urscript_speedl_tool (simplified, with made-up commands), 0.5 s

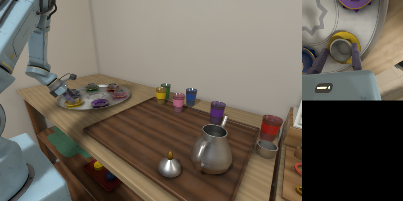R -397 304 735, 53 82 19, 35 -1 -94, 64. Base. Camera 346, 0 39 92, 100 0 0

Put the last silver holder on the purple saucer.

speedl(in_tool([0.103, 0.051, -0.074, -0.04, 0.00, 0.06]), a=5)
rq_move(30)
set_base([0.000, 0.000, 0.000])
